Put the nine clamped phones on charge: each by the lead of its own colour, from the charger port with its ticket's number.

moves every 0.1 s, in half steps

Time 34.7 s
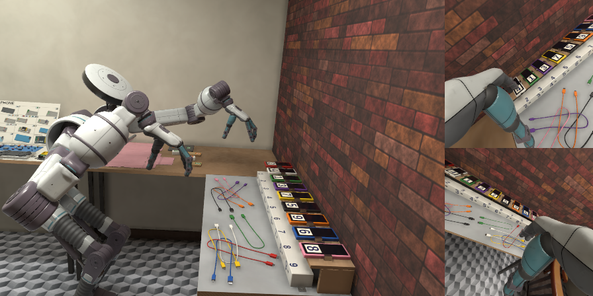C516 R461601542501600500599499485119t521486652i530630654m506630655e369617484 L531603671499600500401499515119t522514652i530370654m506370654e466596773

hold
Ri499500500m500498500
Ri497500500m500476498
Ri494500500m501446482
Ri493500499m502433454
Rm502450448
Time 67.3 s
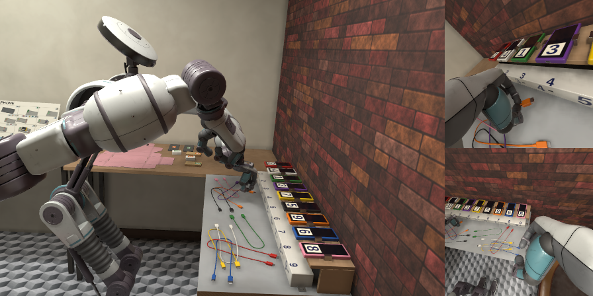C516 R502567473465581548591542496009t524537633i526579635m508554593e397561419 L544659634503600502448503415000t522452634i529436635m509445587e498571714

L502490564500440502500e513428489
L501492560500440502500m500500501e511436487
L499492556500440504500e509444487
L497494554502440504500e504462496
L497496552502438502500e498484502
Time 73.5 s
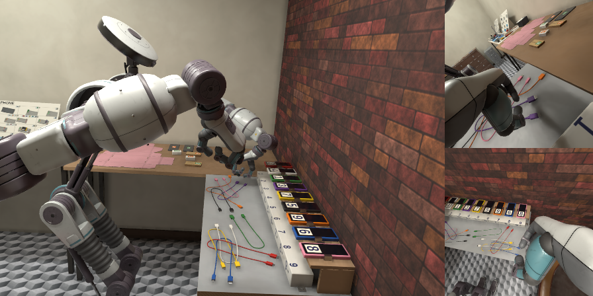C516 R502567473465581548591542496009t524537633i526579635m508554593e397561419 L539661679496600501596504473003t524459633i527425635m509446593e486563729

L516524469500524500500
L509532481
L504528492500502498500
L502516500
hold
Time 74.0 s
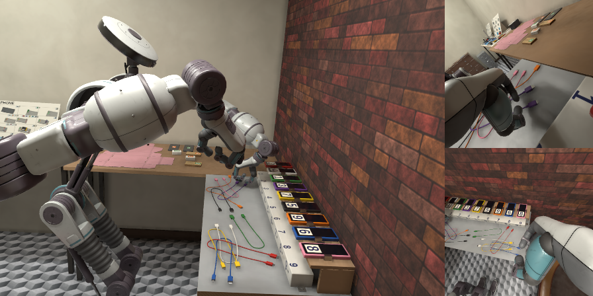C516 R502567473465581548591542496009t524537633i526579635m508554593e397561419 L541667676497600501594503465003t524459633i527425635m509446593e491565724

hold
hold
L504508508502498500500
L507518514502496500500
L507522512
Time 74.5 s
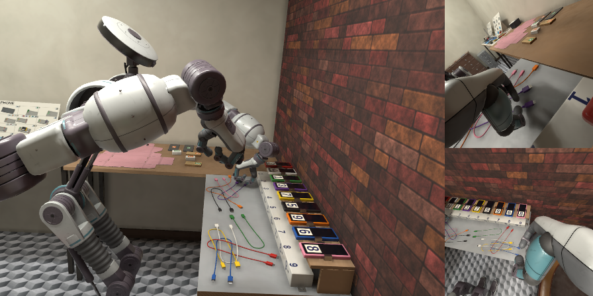C516 R502567473465581548591542496009t524537633i526579635m508554593e397561419 L542669678497600502594503467003t524459633i527425635m509446593e491566724

L504520506
L500518502
L500516500
L500510500
hold
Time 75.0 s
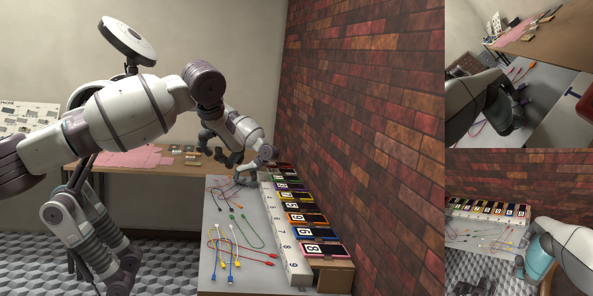C516 R502567473465581548591542496009t524537633i526579635m508554593e397561419 L542673678497600502594503467003t524459633i527425635m509446593e492568723

hold
hold
L500496500t500497500i500503500
L502494500t500495500i500505500
hold
Lt500496500i501505500
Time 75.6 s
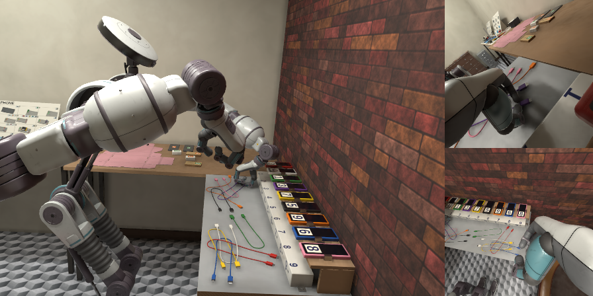C516 R502567473465581548591542496009t524537633i526579635m508554593e397561419 L543672678497600502594503467000t524455633i527429635m509446593e492568723

Lt500497500i501505500
Lt500497500i501505500
Lt501497498i501504498m500500499
Lt502489494i502511493m500500496
Lt503482489i503517488
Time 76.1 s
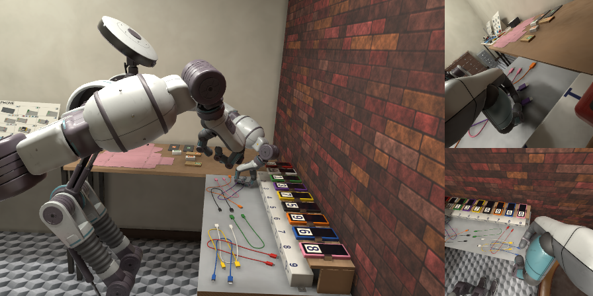C516 R502567473465581548591542496009t524537633i526579635m508554593e397561419 L543672678497600502594503467000t524451632i528434635m509446592e492568723

Li503516489m500500496
Lt502488494i502512493m500500496
Lt502487493i502513492m500500496
Lt502487494i502513493m500500496
Lt501491496i501509495m500500496
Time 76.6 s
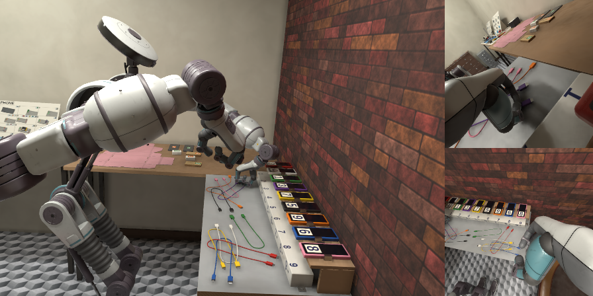C516 R502567473465581548591542496009t524537633i526579635m508554593e397561419 L543672678497600502594503467000t524449631i529436634m509445586e492568723

Lm500500496
Lt502488494i502512493m500500496
Lt503486493i503514492m500500496
Lt503485492i503515491m500499497
Lt502490494i501510493m500500501
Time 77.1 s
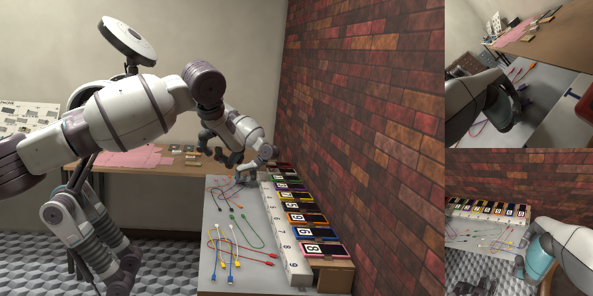C516 R502567473465581548591542496009t524537633i526579635m508554593e397561419 L543672678497600502594503467000t524449632i528436634m509445579e492568723

Lt501500499i500499498m500500507
Lt500509502i498490501m500501511
Lt499511502i494487502m500499509
Lm500500507
Lt500507502i498496501
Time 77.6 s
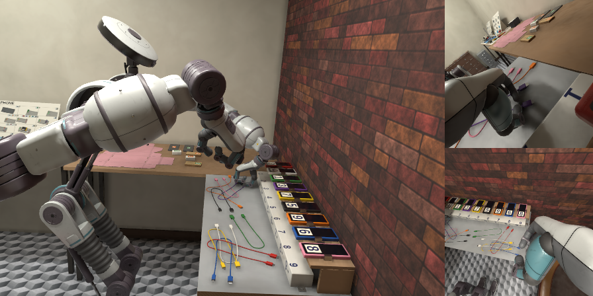C516 R502567473465581548591542496009t524537633i526579635m508554593e397561419 L543672678497600502594503467003t524458633i528425635m509445590e491568723

Lt501502501i499500500
Lt501500500
hold
Lt500499500
hold
L500498500
L500482500
L500462500
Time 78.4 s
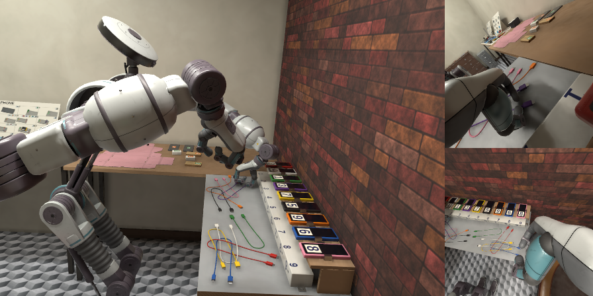C516 R502567473465581548591542496009t524537633i526579635m508554593e397561419 L543671678497600502594503467004t524459634i527424635m509446592e491567724

L500454500
L500460502
L500474502
hold
hold
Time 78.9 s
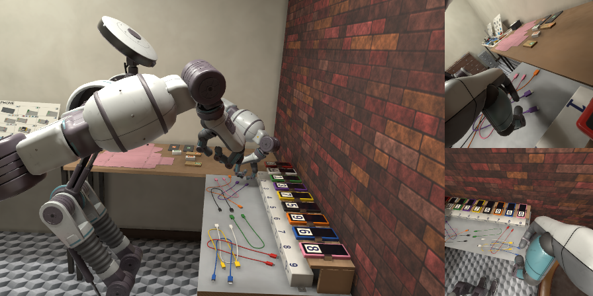C516 R502567473465581548591542496009t524537633i526579635m508554593e397561419 L543662678497600502594503467004t524459634i527424635m509446592e490564725

hold
L498510492498504500500
L495518486498506500500
L495520482500508500500e511502487
L497516484502508500500
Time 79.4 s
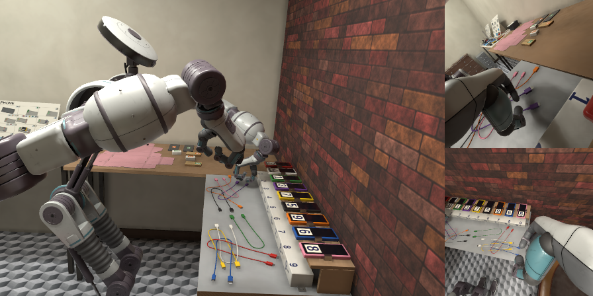C516 R502567473465581548591542496009t524537633i526579635m508554593e397561419 L542665676497600501593503463004t524459634i527424635m509446592e491565724

L499508490
hold
hold
L507508514
L511518523498498500500
